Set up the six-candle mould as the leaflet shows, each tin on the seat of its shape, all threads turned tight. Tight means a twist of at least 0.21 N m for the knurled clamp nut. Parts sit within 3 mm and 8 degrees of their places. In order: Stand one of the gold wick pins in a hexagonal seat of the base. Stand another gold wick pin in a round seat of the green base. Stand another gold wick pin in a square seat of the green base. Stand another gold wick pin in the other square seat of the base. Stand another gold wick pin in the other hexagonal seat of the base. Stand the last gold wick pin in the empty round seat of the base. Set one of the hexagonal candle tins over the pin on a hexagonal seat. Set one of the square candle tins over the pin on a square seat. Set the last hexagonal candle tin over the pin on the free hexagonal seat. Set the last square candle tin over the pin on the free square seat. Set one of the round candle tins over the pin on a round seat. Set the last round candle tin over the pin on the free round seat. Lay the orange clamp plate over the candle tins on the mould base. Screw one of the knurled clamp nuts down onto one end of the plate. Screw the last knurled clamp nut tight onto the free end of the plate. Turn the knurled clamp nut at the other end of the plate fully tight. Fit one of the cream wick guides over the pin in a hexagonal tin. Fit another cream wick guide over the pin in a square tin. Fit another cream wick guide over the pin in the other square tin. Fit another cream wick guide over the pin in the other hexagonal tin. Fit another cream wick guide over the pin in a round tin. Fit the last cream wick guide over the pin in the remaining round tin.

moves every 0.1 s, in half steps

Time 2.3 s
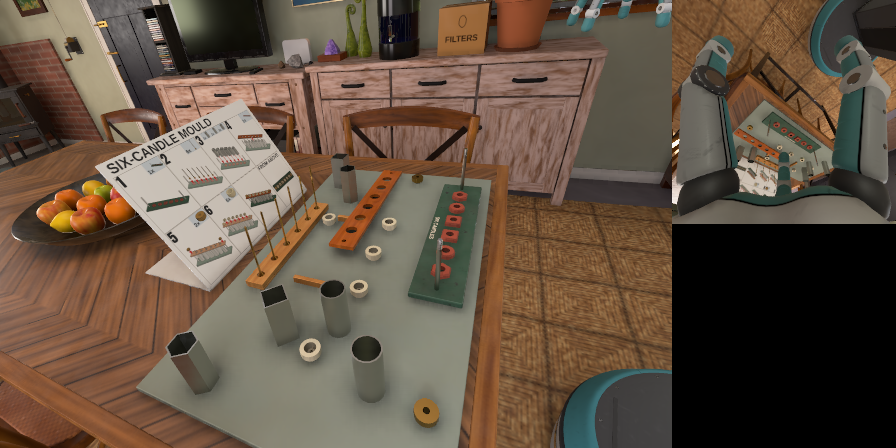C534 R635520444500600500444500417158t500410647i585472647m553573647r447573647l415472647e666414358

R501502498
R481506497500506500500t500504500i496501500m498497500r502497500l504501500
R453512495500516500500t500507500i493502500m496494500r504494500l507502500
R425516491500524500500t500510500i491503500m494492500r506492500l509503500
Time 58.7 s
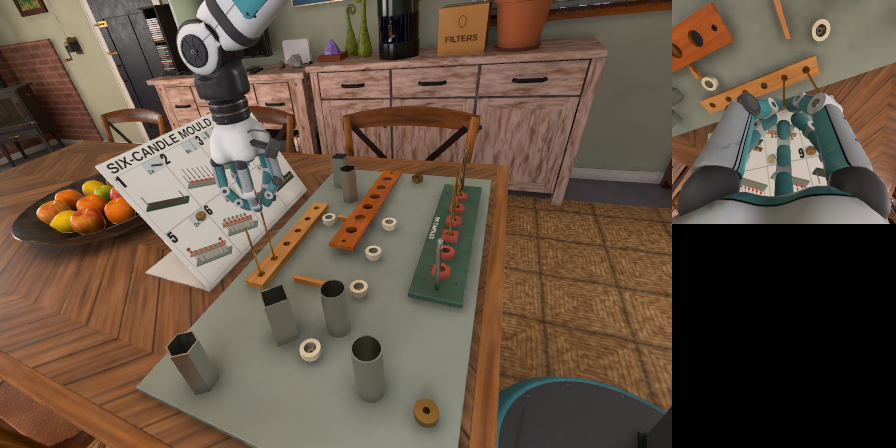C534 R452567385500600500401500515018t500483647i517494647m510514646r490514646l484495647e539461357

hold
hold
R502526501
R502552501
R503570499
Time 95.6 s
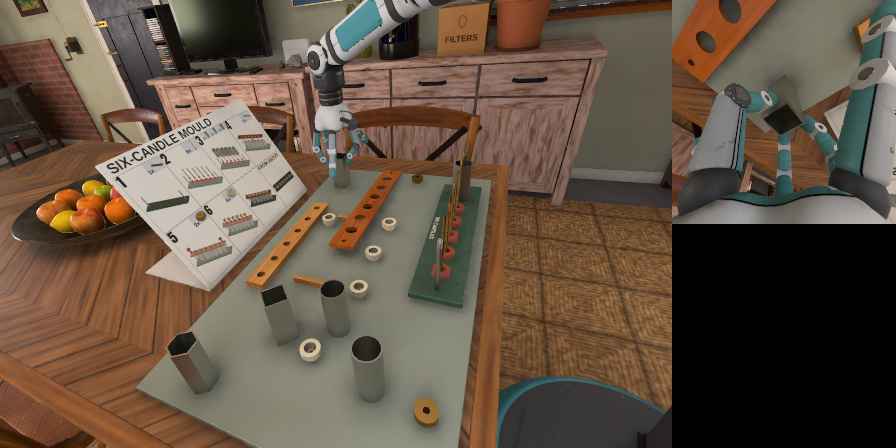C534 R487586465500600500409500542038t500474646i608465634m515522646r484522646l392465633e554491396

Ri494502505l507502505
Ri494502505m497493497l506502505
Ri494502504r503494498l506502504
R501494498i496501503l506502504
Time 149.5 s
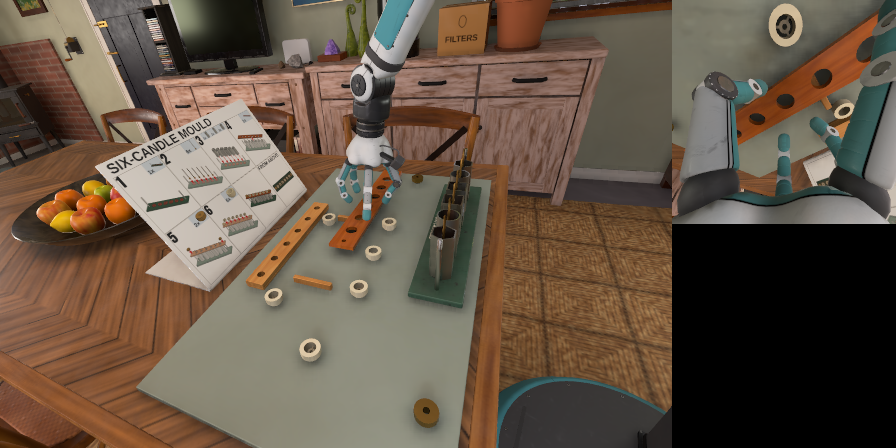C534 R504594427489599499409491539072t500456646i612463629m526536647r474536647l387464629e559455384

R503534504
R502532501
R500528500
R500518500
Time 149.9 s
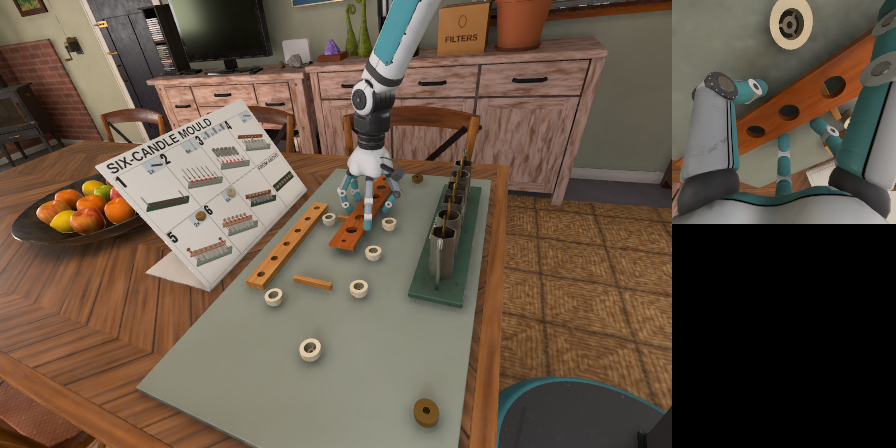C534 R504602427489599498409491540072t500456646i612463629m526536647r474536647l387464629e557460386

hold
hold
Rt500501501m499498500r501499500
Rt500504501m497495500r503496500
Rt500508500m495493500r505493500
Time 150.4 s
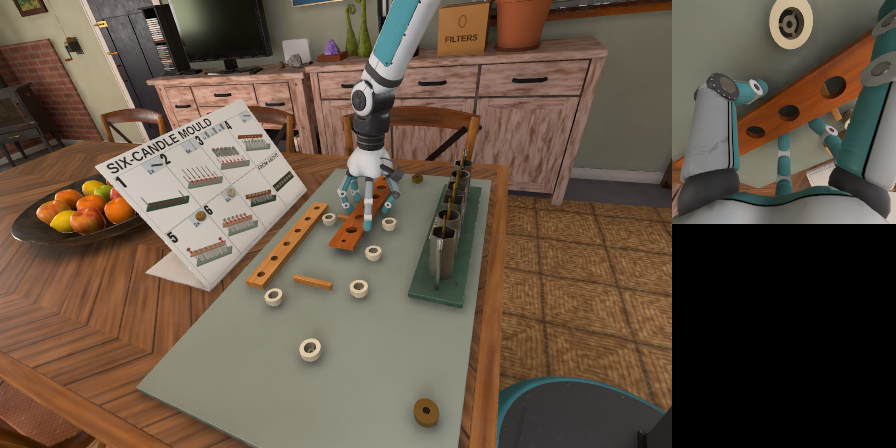C534 R504602427490599498409491539067t500458647i612463629m524533647r476534647l387464629e557460386

Rt500511500m494491500r506491500
Rt500506500m497495500r504494500
Rt500501500m499499500r500499500
Rt500505498i499501502m497497498r502497498l501500501
Rt500509496i497501503m495494497r504494497l504501503
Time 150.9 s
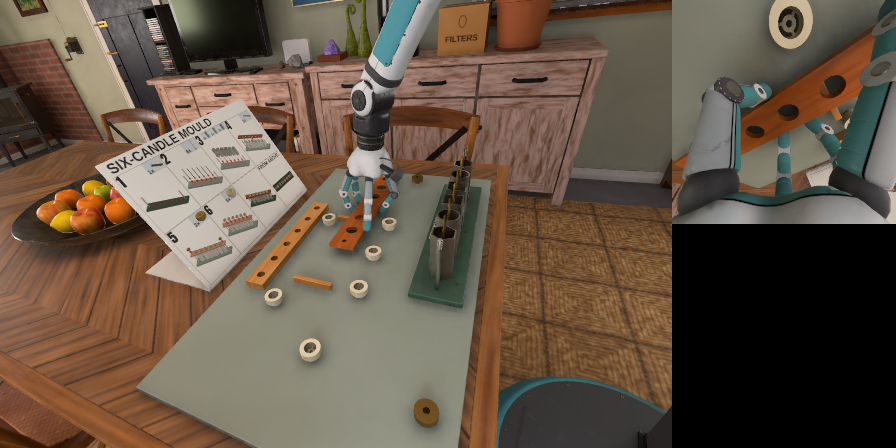C534 R503602427490599499409491539058t500463647i612463629m521530648r478530647l387464629e557460386

Rt500511496i494502505m495492497r505492497l507502506
Ri494502505m496492497
Rt500510497i494502505m496491497l506502505
Ri494502505r504492497l506502505
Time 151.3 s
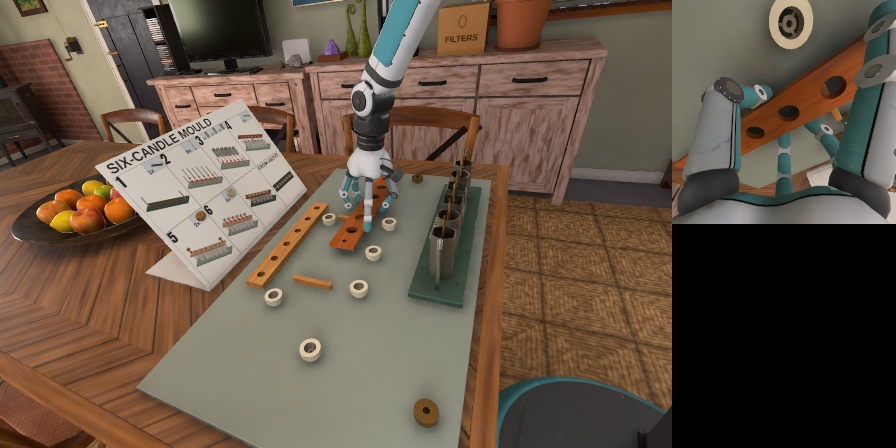C534 R503602427489599499409491540055t500464646i608464633m520529647r480529646l392464634e557460386

Rl506503505
R503496499i494503505r504491497l506503505
R504468497
R507434495i494503505l506503505
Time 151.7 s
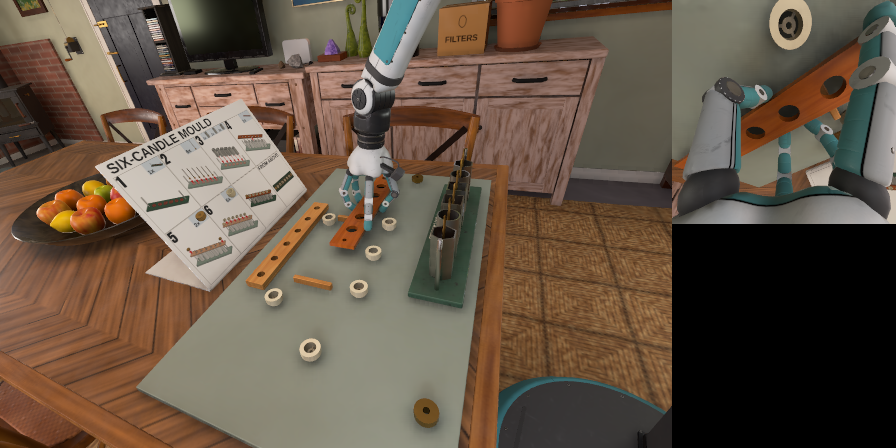C534 R504599427489599498409491540055t500464647i606464635m520529647r480530646l395465636e557458385

R520412484
R535410469
R553422454501500498500i494504505m497490497r503490497l504503503
R564438442
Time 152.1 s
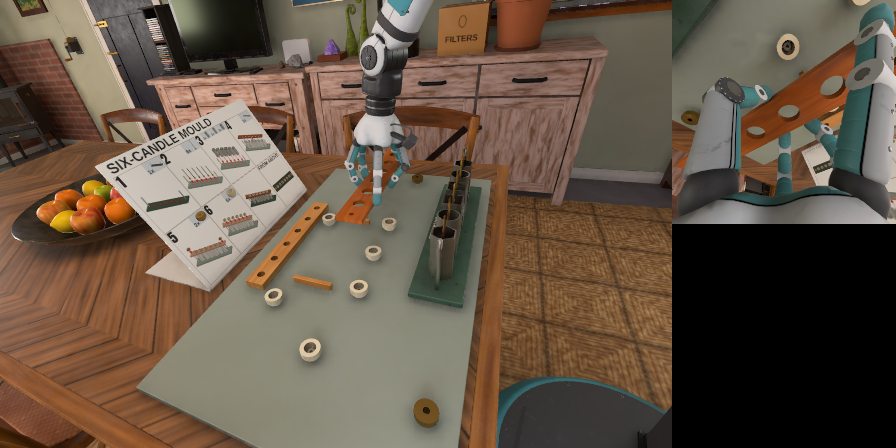C534 R511581421489599499409490539055t500465647i604464636m520530647r480530647l398465638e566441377

R570448436503500499500
R572450435504500497500
R575452434
R575452434501500498500
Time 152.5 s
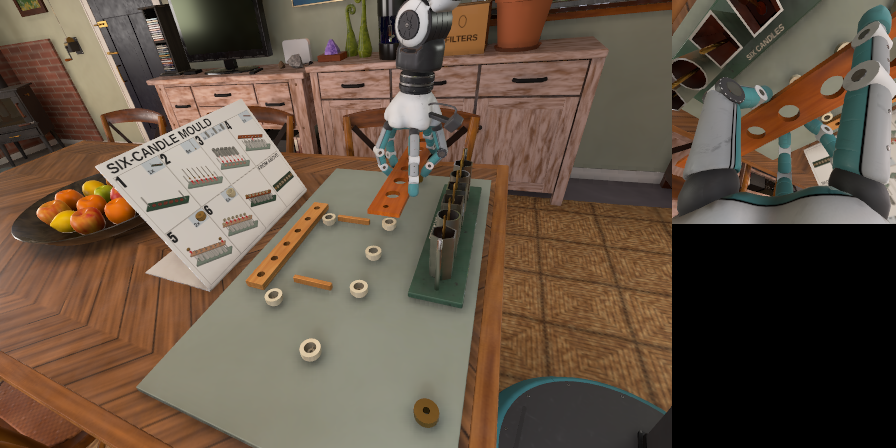C534 R524570409490599502409490539056t500465647i603464637m520530647r480530647l401465640e578426366

R575452434501500498500
R571458437502500496500
R555488450
R537516466501500498500
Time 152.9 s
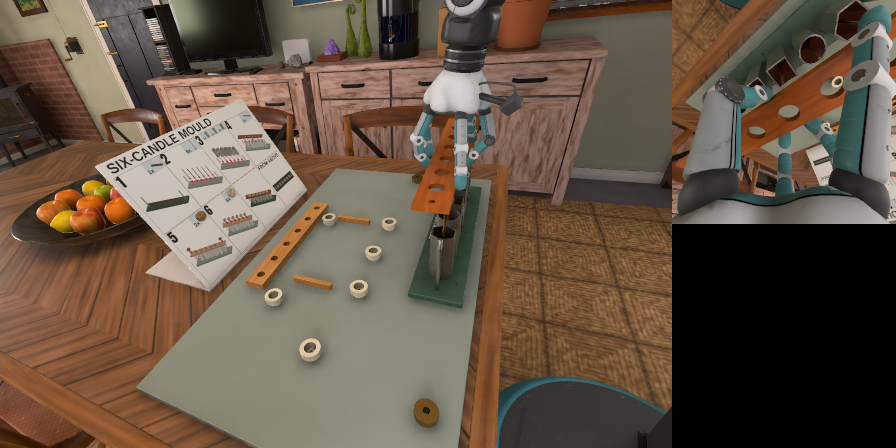C534 R541561394491600504409490539056t500465647i603464637m520530647r480530647l401465640e590417354

R519520486
hold
Rm498489497r502489497
hold
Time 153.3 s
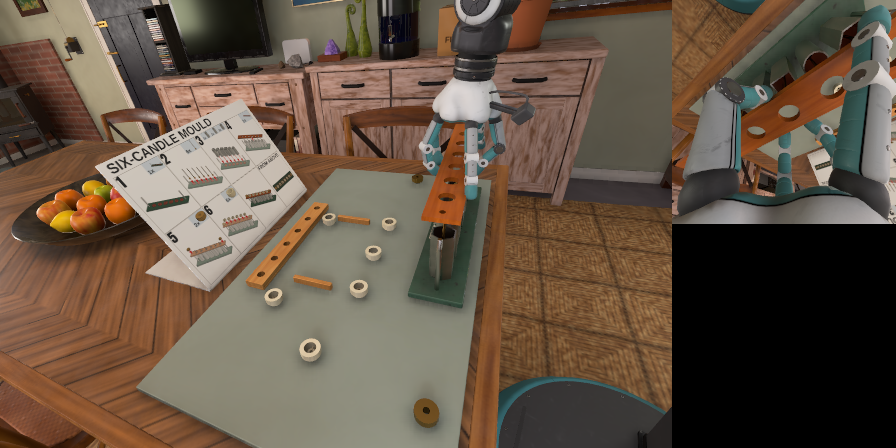C534 R543564392491600504409491539056t500465647i603464637m521530647r480530647l401465640e590417354

hold
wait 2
R501520498
R501538498
R501544498
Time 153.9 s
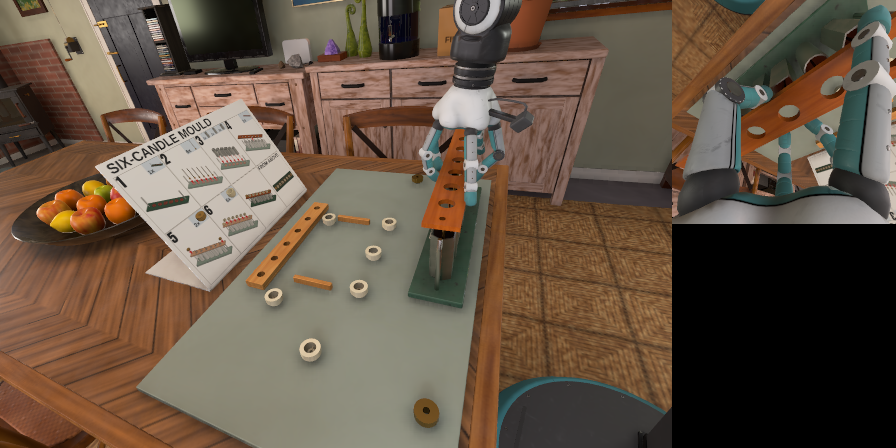C534 R543567392492600504408491539056t500465647i603464637m521530647r480530647l401465640e587418356

R503540499
R503526499500502500500
hold
hold
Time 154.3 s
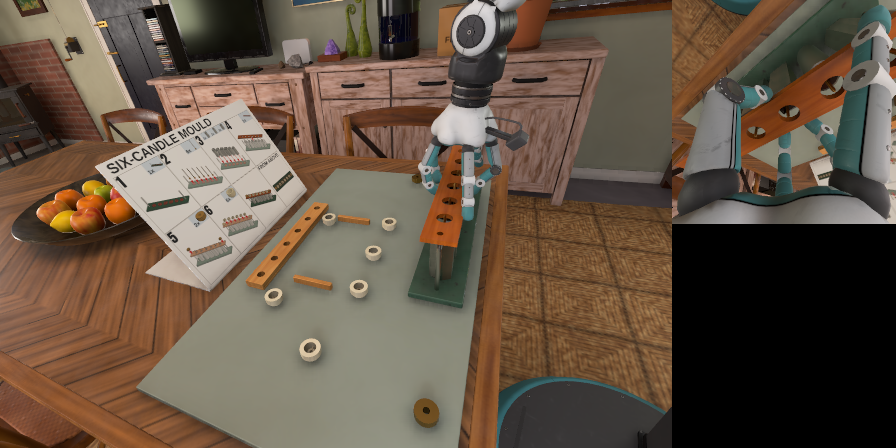C534 R542573392492600504409491540056t500465647i603464637m521530647r480530647l401465640e583421360

hold
hold
Rm498489496r501489496
hold
hold
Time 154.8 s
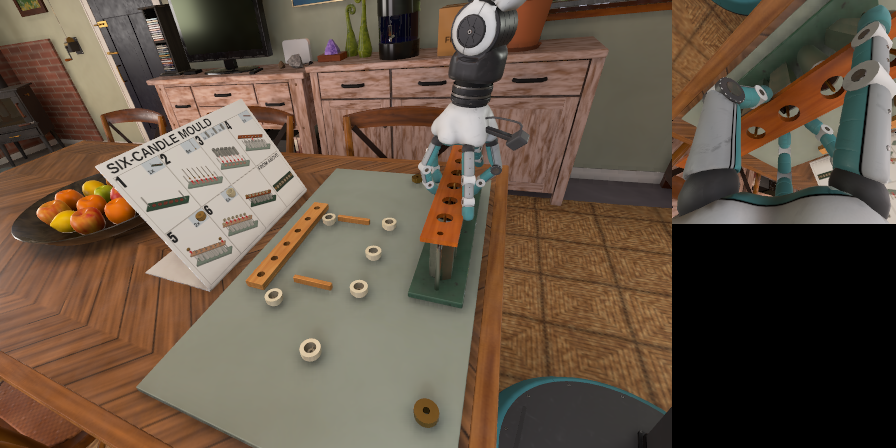C534 R543573391492600504409491540056t500465647i603464637m521530647r479530646l401465640e583421360

R502502501
R504504502
R504508502
R502508501
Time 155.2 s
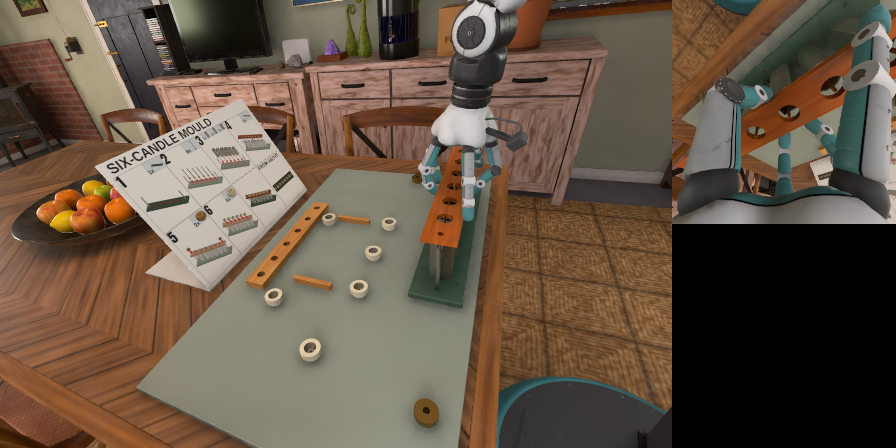C534 R543574392492600504409491540056t500465647i603464637m521530647r479530646l401465640e582421360

R502510501
R503510499
R503514499
R503516499
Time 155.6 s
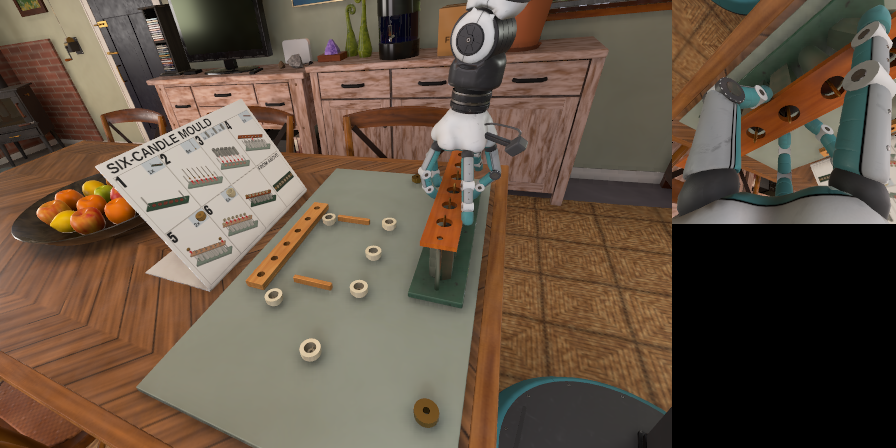C534 R543576392492600504409491540056t500465647i603464637m521530647r479530646l401465640e581423362

R502516501
R502512501
R503508499t500510496m499489497r500489497
hold
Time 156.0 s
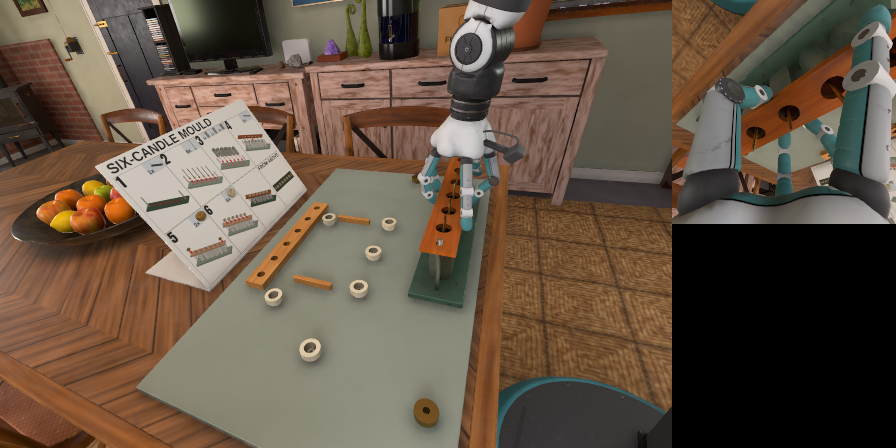C534 R543579392492600504409491540056t500465646i603464637m521530647r479530646l401465640e579424363

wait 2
Rt500505499i498502502m499494499r500494499l500501500
Rt500499500i501500500m500499500r500499500l499500500
R502500501m501500500r500501500
Rm501500500r499500500
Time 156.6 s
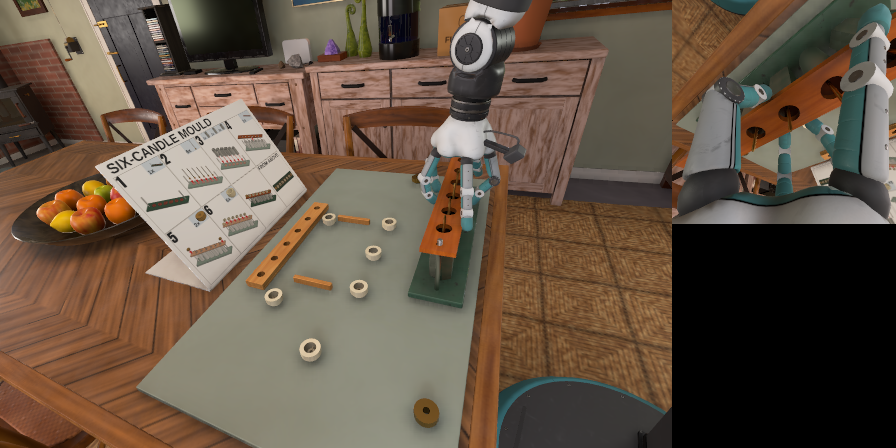C534 R543579392492600504409491540058t500464647i603464637m521531647r479531647l401464640e579424363

Rt500499500i500501500m501501500r499500500l501501501
Rr499500500l500501500
Rt500496499m503503499r496503499
Ri500501500m503503499r496504499
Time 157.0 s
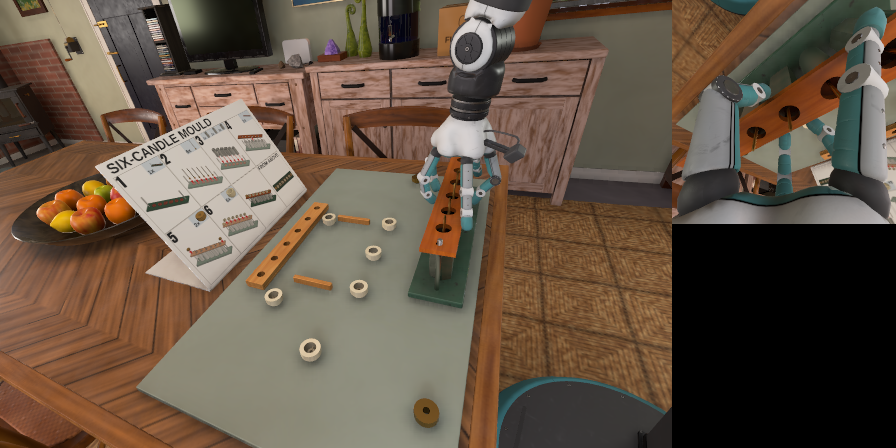C534 R543578392492600504409491540064t500461646i601464638m523533647r477533646l403465641e579424363

Rt500497500i500501500
Ri502500498m501501500r499501500l497500498
R502498501i504500497r501499500
R502474501l496500497
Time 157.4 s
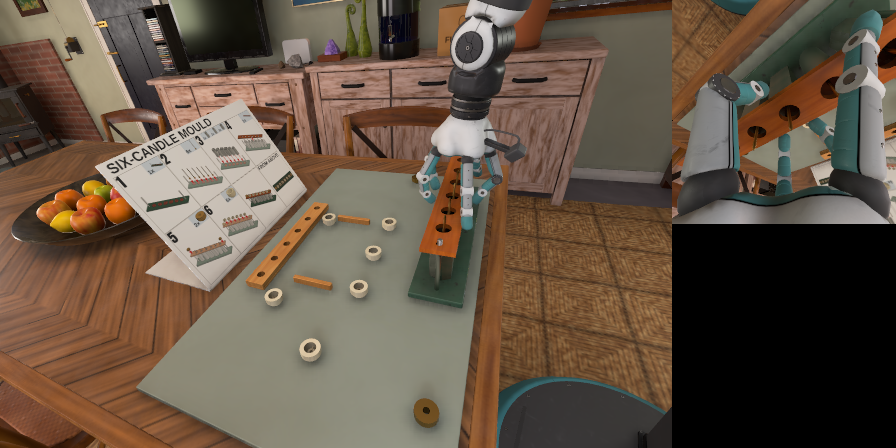C534 R543578392492600504409491540069t500459646i600464639m524535646r475535646l404465641e579424363

R502450501499500502500l495500497
R503438499i505499496l494499496
R503444499i505500497l490498493
R503468499t500499500i509498493r500500501l491499493
